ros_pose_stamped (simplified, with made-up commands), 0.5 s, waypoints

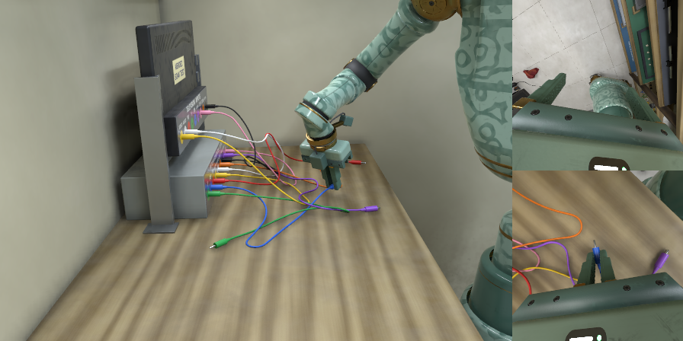R 183 -428 818, -37 -1 -93, -2 100 0, 11. L 461 242 885, 0 0 -100, 0 -100 0, 110. Base. Camera 1176 181 1230, -72 -62 -31, -64 77 -5
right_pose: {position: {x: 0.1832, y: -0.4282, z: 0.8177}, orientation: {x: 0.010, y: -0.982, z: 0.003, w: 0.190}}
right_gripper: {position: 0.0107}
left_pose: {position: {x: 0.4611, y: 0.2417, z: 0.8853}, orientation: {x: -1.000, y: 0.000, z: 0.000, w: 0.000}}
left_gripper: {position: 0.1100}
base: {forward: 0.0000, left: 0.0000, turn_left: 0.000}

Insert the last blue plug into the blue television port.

right_pose: {position: {x: 0.2219, y: -0.4168, z: 0.9281}, orientation: {x: -0.168, y: -0.967, z: -0.033, w: 0.190}}
right_gripper: {position: 0.0000}
left_pose: {position: {x: 0.4610, y: 0.2419, z: 0.8853}, orientation: {x: -1.000, y: 0.000, z: 0.000, w: 0.000}}
base: {forward: 0.0001, left: -0.0001, turn_left: 0.000}
